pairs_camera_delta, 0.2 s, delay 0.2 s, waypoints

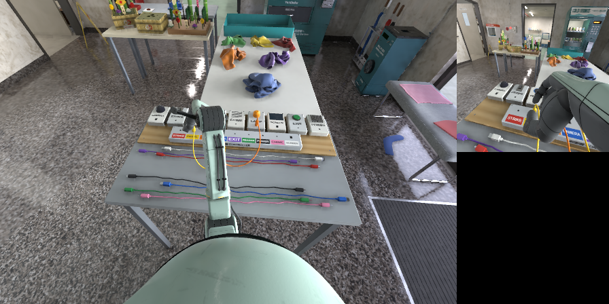R -165 -118 778, -53 37 76, 17 -83 53, 9, tips 23 36 129, 24 76 130, 8 53 89, -13 48 79. Base. Camera 678, 0 -63 -77

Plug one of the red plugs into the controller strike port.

position x=-73 y=+63 z=+6 rotation rx=-1.2 ry=-0.9 rz=-0.3 grip=+1 thumb thumb_x=+0 thumb_y=+0 thumb_z=+0 index index_x=+1 index_y=-1 index_z=+0 middle middle_x=+0 middle_y=+0 middle_z=+0 ring ring_x=+0 ring_y=+0 ring_z=+0 | base forward=+0 left=+0 turn_left=+0.0
